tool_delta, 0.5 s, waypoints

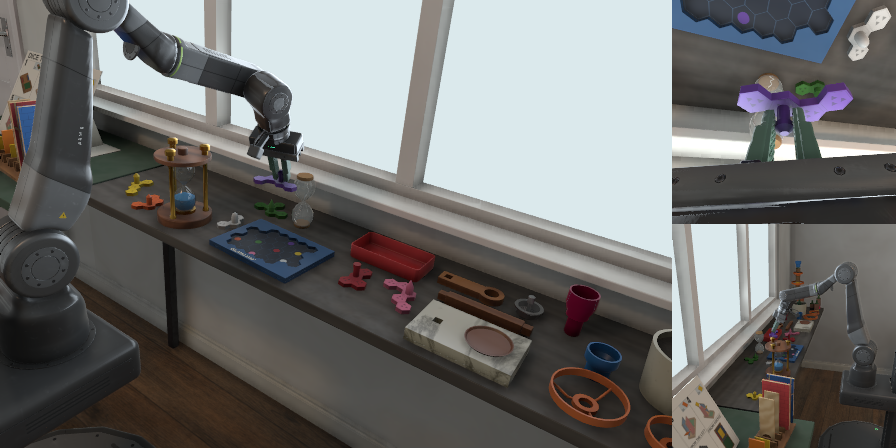R -89 439 1173, 12 90 41, -96 -1 28, 16. Base. Camera 604, 4 43 90, 100 -9 0

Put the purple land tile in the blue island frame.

R563452553498501493484 B500500500
